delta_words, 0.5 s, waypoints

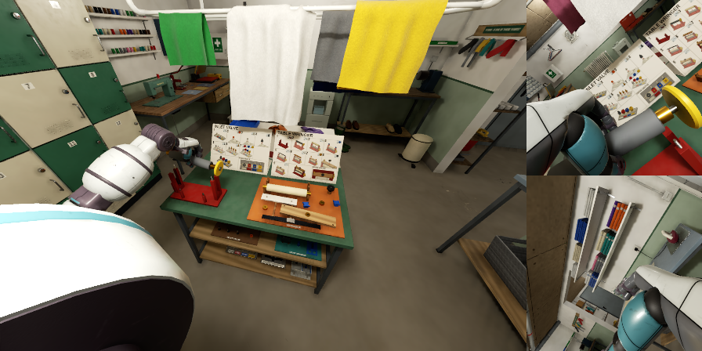R 647 338 -165, 24 -15 96, 97 -3 -25, 119, tips 21 -14 152, 30 130 154, 6 130 155. L -346 497 736, -8 98 20, -30 17 -94, 36, tips 20 -29 153, 30 -85 154, 6 -87 154. Base. Head 37 39. Camera 749, 0 63 78, 100 0 0

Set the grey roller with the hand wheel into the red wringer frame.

R right 1 tipaway 0t500500500 L left 16 down 40 away 7 tipnear 11 ccw 3 tipright 5 close 15t503475493i499516496m499508497 B500500500 E499500
